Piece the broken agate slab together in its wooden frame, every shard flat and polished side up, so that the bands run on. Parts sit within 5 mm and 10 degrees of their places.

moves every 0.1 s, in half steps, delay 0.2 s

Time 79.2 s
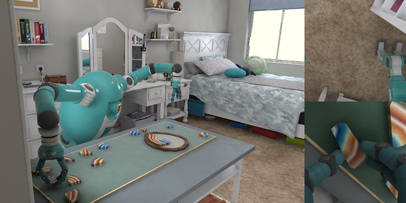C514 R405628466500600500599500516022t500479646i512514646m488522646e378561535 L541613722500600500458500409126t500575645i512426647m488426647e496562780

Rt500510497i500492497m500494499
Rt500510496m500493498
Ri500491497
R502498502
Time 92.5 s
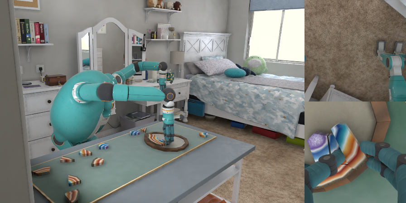C514 R517625559502600500524499403021t500479645i512513646m488522646e441563551 L516613750500600500475500403126t500575645i512426647m488426647e461562800

R494512496
R498512498
R498508500
R494504500
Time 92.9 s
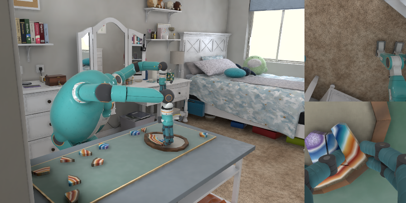C514 R516627559503600501524501403021t500479645i512513646m488522646e439564550 L516613750500600500475500403126t500575645i512426647m488426647e461562800

R492502500
R494500500
R494500500
R494500500
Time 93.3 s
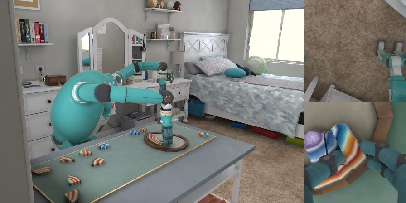C514 R515628559503600501524501403021t500479645i512514646m488522646e439564549 L516613750500600500475500403126t500575645i512426647m488426647e461562800

hold
R498500500
hold
hold
Rt500505498i500495498m500497499
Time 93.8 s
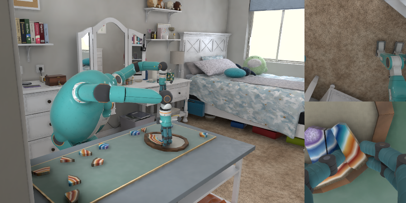C514 R514628559503600501524501403021t500479645i512514646m488522646e438564549 L516613750500600500475500403126t500575645i512426647m488426647e461562800

Rt500502500i500498500m500499500
Rt500499500i500501500m500501500
Rt500498500i500502500m500502500
Rt500496500i500503500m500503500
Rt500496500i500504500m500504500
Ri500503500m500502500
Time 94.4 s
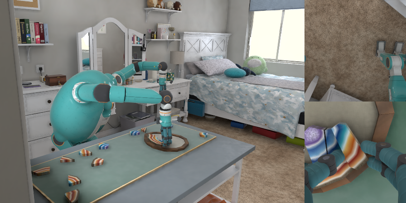C514 R514628559503600501524501403024t500478646i512515647m488523646e438564549 L516613750500600500475500403126t500575645i512426647m488426647e461562800

Rm500499500
Rm500497500
hold
R500498500
R498490500
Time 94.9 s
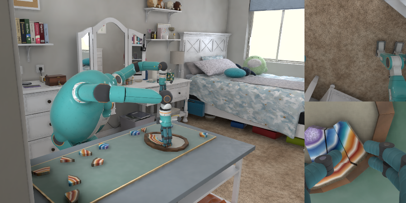C514 R514628559503600501524501403030t500474646i512519647m488524646e438564549 L516613750500600500475500403126t500575645i512426647m488426647e461562800

R500484500t500501500i500505500
R500482500i500506500m500501500
R500486500
R500492500
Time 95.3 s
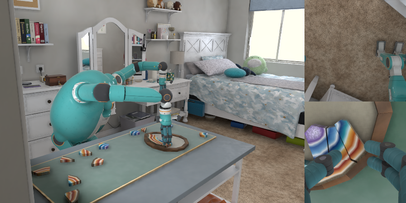C514 R514626559503600501524501403031t500474646i512521647m488523646e437563549 L516613750500600500475500403126t500575645i512426647m488426647e461562800

hold
hold
R496480512500510500500t500497500i500503500m500503501
R488464528502524500500e490478500
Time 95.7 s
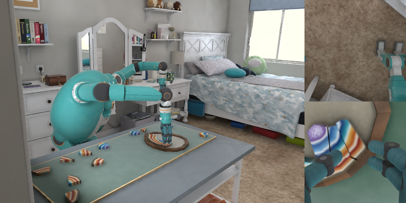C514 R514624559503600501524501403032t500475646i512524647m488524646e437563549 L516613750500600500475500403126t500575645i512426647m488426647e461562800

R474468558502552502500e482474498
R459482584502578504500e484476498
R455492596502590504500e488478500
R455498596502592502500e494482502
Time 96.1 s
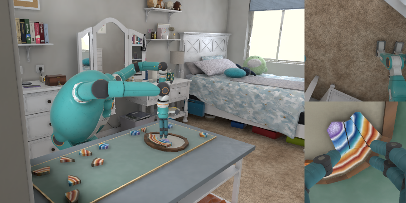C514 R510619567503600501497501400038t500472646i512527647m488526647e435559549 L516613750500600500475500403126t500575645i512426647m488426647e461562800

R453502598502592502500e502486506
R453500598502592504500e510482512
R455500598502592504500e516480516
R455500598502592502500e522478522
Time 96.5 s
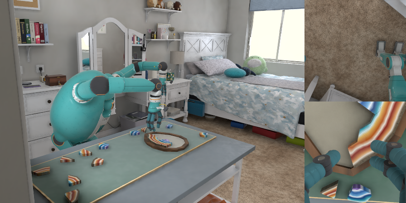C514 R500618588502600500435502424038t500472646i512527647m488527647e434555549 L516613750500600500475500403126t500575645i512426647m488426647e461562800

R455500598502594502500
R455500596502592502500
R463500578500576502500
R474500556500556502500
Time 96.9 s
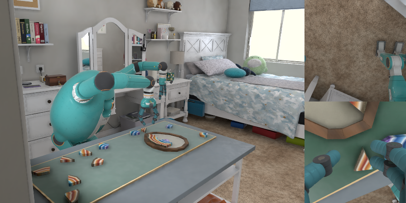C514 R490618609501600500402501481038t500472646i512527647m488527647e438550553 L516613750500600500475500403126t500575645i512426647m488426647e461562800

R486500532502532502500
hold
hold
hold
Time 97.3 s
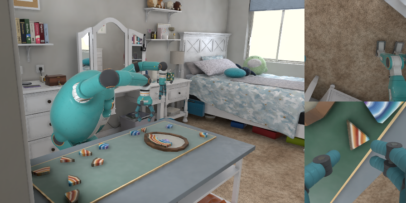C514 R485618620500600500401500515038t500472646i512527647m488527647e443548558 L516613750500600500475500403126t500575645i512426647m488426647e461562800

hold
R500516498500504500500m500501500
R498534498500508500500
R496552498500508500500e508514500
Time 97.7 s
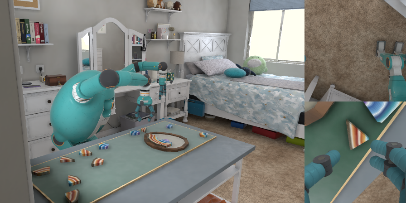C514 R485618619500600500401500515038t500472646i512527647m488527647e443548558 L516613750500600500475500403126t500575645i512426647m488426647e461562800

R498558498500508500500
R500552498500506500500
R500536500
R500518500
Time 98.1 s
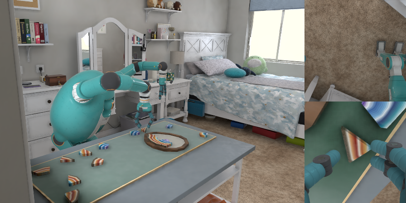C514 R485629619500600500402500521038t500472646i512527647m488527647e445551558 L516613750500600500475500403126t500575645i512426647m488426647e461562800

R500504500
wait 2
Rt500505500i500494500m500494500
hold
Rt500505500i500494500m500494500
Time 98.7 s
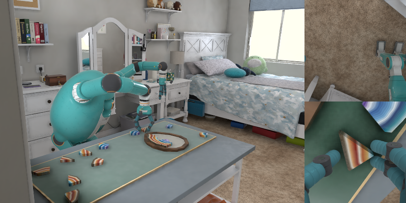C514 R485633619500600500402500522038t500472646i512527647m488527647e446553558 L516613750500600500475500403126t500575645i512426647m488426647e461562800

Rt500505500i500494500m500494500
Rt500505500i500494500m500494500
Rt500502500i500494500m500494500
Rt500503499i500498499m500497499
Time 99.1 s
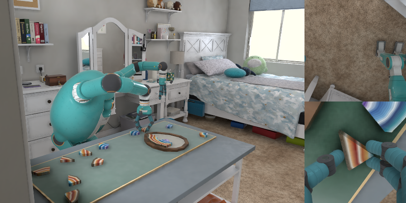C514 R485633619500600500402500522026t500478646i512521647m488521647e446553558 L516613750500600500475500403126t500575645i512426647m488426647e461562800

Rt500507497i500495497m500495497
Rt500512496i500493497m500493497
Rt500512496i500492497m500492497
hold
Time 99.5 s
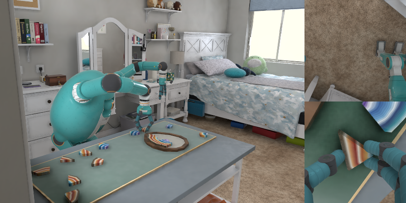C514 R485633619500600500402500522022t500479645i512519646m488518647e446553558 L516613750500600500475500403126t500575645i512426647m488426647e461562800

hold
R500476498
R506452490500506500500
R526454456502530500500
R549474418504556502500
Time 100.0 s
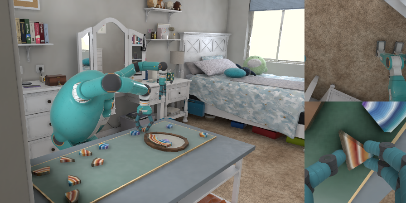C514 R485631619500600500402500522021t500480645i512519646m488518646e445553558 L516613750500600500475500403126t500575645i512426647m488426647e461562800

R563490396506570504500e468502476
R567498390506574504500
R567498388504574504500
R567500388504574504500
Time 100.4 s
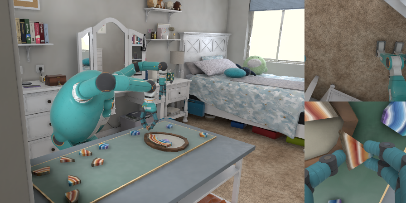C514 R494624604499600503416497554021t500480645i512519646m488518646e439552553 L516613750500600500475500403126t500575645i512426647m488426647e461562800

R567500388504574504500
R567502388502574506500
R567500392502574508500
R563500400502568508500
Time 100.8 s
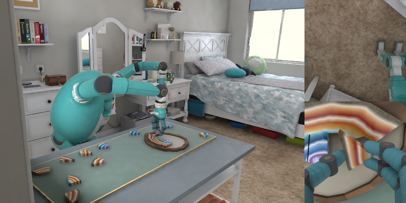C514 R508624580498600508457492590021t500480645i512519646m488518646e439555552 L516613750500600500475500403126t500575645i512426647m488426647e461562800

R549500420502554504500
R532502444500536502500
R516500472498518502500
R506500492498506500500
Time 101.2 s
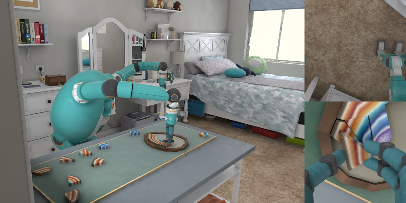C514 R521624560497599512505489599021t500480645i512519646m488518646e448560557 L516613750500600500475500403126t500575645i512426647m488426647e461562800

hold
hold
R500504498
R500508498500498498500
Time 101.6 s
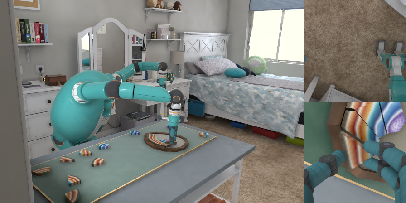C514 R523625556497599511513489599021t500480645i512519646m488518646e450561559 L516613750500600500475500403126t500575645i512426647m488426647e461562800

R500512498
R500514500
R498514500
R498512500
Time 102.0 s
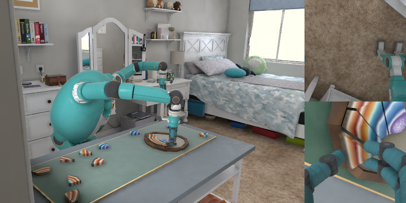C514 R523626556498599511512489599021t500480645i512519646m488518646e449562558 L516613750500600500475500403126t500575645i512426647m488426647e461562800

R498506500
R498502502
R498500504
hold
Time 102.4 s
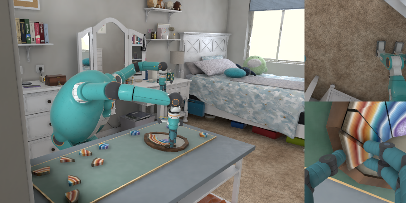C514 R522629556498599511512489599021t500480645i512519646m488518646e449563558 L516613750500600500475500403126t500575645i512426647m488426647e461562800

R500500500502500500500
R500500500506500502500
R500502498510500502500
R500502498512500502500
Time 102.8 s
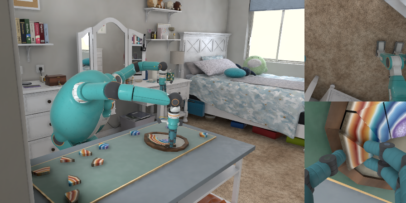C514 R522629556498599512512489599021t500480645i512519646m488518646e449563557 L516613750500600500475500403126t500575645i512426647m488426647e461562800

hold
hold
hold
Rt500505498i500496499m500496499
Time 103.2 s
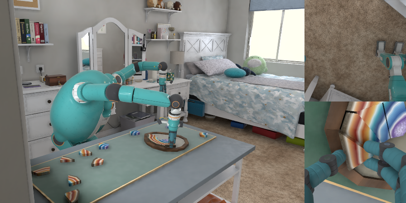C514 R522629556497598518512482598021t500480645i512519646m488518646e450565558 L516613750500600500475500403126t500575645i512426647m488426647e461562800

Rt500501500i500499500m500499500
Rt500499500i500502500m500502500
Rt500497500i500503500m500503500
hold
hold
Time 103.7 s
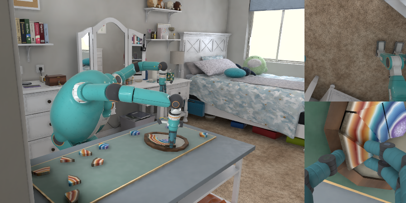C514 R522629556497598518512482598024t500478646i512520647m488519647e450565558 L516613750500600500475500403126t500575645i512426647m488426647e461562800

hold
hold
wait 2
R500496500
R500488500
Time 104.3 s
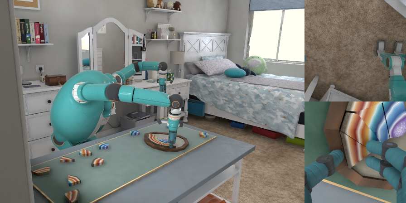C514 R522629556497598518512482598028t500476645i512522647m488521647e450565558 L516613750500600500475500403126t500575645i512426647m488426647e461562800

R500480500m500501500
R500478500i500501500
R500482500m500501500
hold
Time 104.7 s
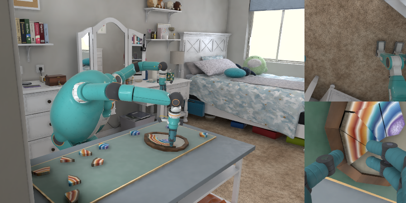C514 R522626556497598518512482598028t500476645i512522647m488522647e450564558 L516613750500600500475500403126t500575645i512426647m488426647e461562800

hold
hold
R500482510500496500500t500493500i500507500m500507500
R502466526498488498500
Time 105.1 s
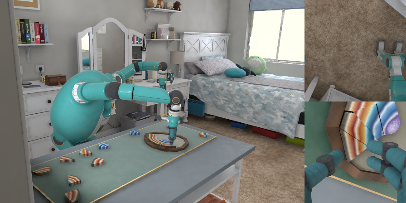C514 R522624556497598518512482598029t500476645i512523647m488522647e450563558 L516613750500600500475500403126t500575645i512426647m488426647e461562800

R504468562496474494500e494468504
R503482594496460492500e496470506
R503492612496452492500e502476512
R503498618494450492500
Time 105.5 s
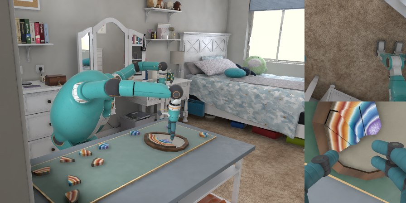C514 R522619566497599516498484599042t500470645i512529647m488529647e449559559 L516612750500600500475500403126t500575645i512426647m488426647e461562800

R505500618494448492500
R505498620494448492500
R505500620494448494500
R503500620494448496500
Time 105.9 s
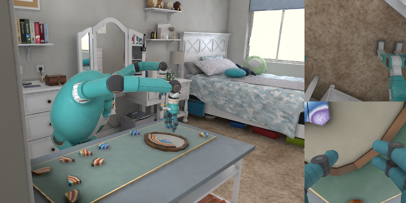C514 R523618590498599510461490591043t500469645i512530647m488529647e452555563 L516613750500600500475500403126t500575645i512426647m488426647e461562800

R505500620494448496500
R505500618494448496500
R503500614494450496500e537492568
R503500606494454496500e533494568
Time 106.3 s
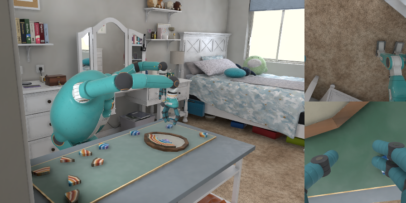C514 R524618616499600505429496570043t500469645i512530647m488529647e460554573 L516613750500600500475500403126t500575645i512426647m488426647e461562800

R503500582496464498500e526496558
R502500554498476500500e518502540
R500500526498488500500e508498522
Re502500506
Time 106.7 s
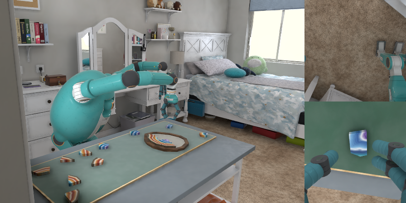C514 R525618636500600500411499545043t500469645i512530647m488529647e467553587 L516613750500600500475500403126t500575645i512426647m488426647e461562800

hold
hold
hold
hold
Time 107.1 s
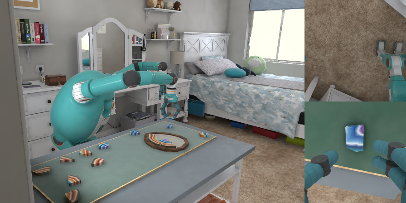C514 R525618638500600500409500542043t500469645i512530647m488529647e468553590 L516613750500600500475500403126t500575645i512426647m488426647e461562800

R502516504500502500500
R504534506502506500500
R506552508502508500500
R506560508500510500500
R504550506
